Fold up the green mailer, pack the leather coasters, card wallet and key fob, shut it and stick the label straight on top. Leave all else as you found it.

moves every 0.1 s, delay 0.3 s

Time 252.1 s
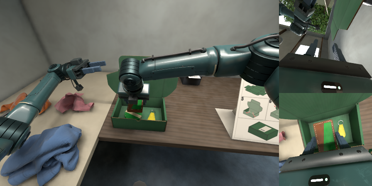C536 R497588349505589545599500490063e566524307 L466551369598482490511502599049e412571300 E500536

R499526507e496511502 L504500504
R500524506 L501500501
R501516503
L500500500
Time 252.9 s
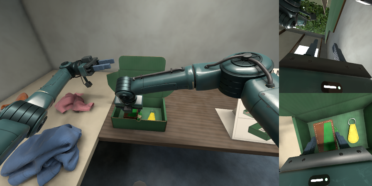C536 R493604354505589545599500490063e559533309 L473552375598483490510501599049e422564306 E500536

hold
R500499501
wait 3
R500505500
R500511499
R500514499
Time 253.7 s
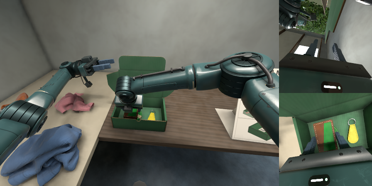C536 R493604354504589545599500490063e559533309 L473552375598483490510501599049e422564306 E500536

R499512500499500500513
R499507500
hold
hold
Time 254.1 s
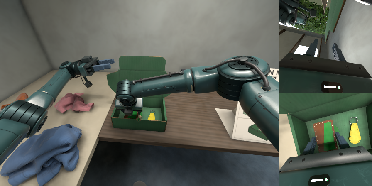C536 R493608354504589545599500490063e559535310 L473552375598483490510501599049e422564306 E500536

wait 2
R500484498
R500468495
R501460492e506475496
R503462490500498499496
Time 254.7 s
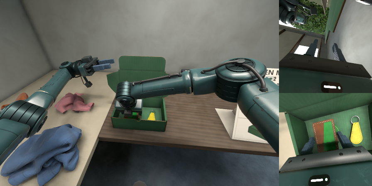C536 R493609354504589545599500490076e559536310 L473552375598483490510501599049e422564306 E500536

R509467485501491499500
R515473480502483498497
R522482476502479497500
R524490474502479497496
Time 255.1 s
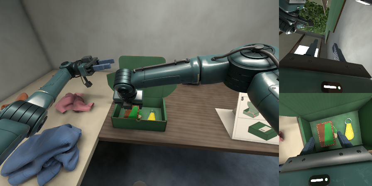C536 R493594351504589545600500491072e561527308 L473551375598483490510501599049e422564306 E500536

R526495473502479497500e542492487
R528496473502479497496e543493484 L502500500500500500497
R530495476501479497500e545497481 L504499500
R532493481501479497497e546499477 L507499499500500500497
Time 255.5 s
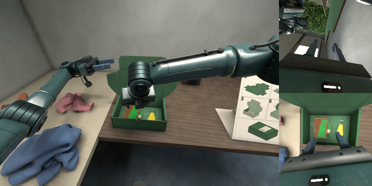C536 R501586341495588548598496518065e577522304 L473551375598483490510501599049e422564306 E500536

R532488493502479498500e545500473 L508499499
R531484506502479498496 L507499498500500500497
R529482517502479497500 L507498499
R526481524502479497496 L507498499500500500497
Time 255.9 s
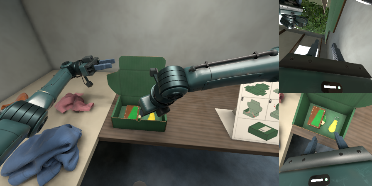C536 R512584332485587547590492544058e595520296 L474551375598483490510501599043e423564306 E500536

R524481526502479497500 L508498499
R523481527502479497497 L508499499500500500497
R523482526502478497500 L507499499
R523481526502478497496 L507499499500500500497
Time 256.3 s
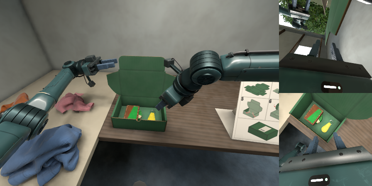C536 R526577336473587542569488571050e610522286 L477551375598483490510501599037e423566305 E500536

R523481526503478497500 L508498499
R523482526503479497497 L508498499500500500497
R523482526503479497500e494499506 L507499499
R521483524502480497500 L507499499500500500472
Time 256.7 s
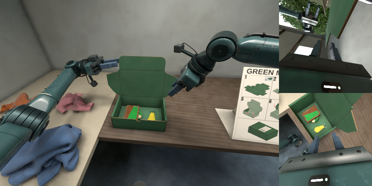C536 R534570346465587535547484587043e614525282 L480550374598483490510501599031e423567305 E500536

R513489515502487498500 L504499499
hold
R500500500501499499500
R500500500
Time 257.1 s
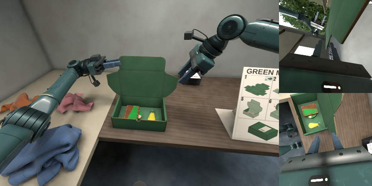C536 R545561358458587525515480597040e612525285 L484549374598483490510501599020e424568305 E500536

hold
hold
hold
L500500492506500499500
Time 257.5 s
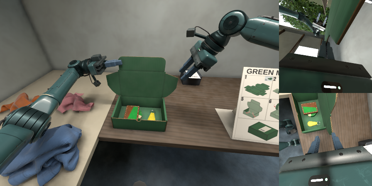C536 R546560359458588523510479597040e611525286 L484549373598483490511501599002e424568305 E500536

L499500483511500499500
L498501478513499499500
R499501500500500500491 L497502479513500499500
R496509503 L499502486508501499500
R491519505500500500485 L500501494503501499500
